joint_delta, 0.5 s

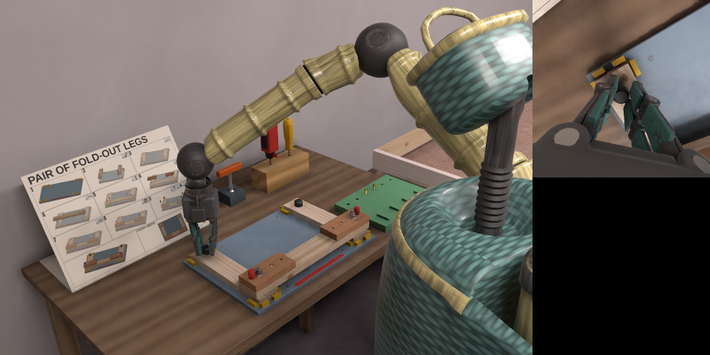R joints 124 0 52 90 130 59 101, 710 186 62, 0 0 -100, -56 -83 0, 20. Torso joints 504. Camera -418 644 862, 77 -44 -46, -52 -85 -5

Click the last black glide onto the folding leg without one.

R492497495500494492503489
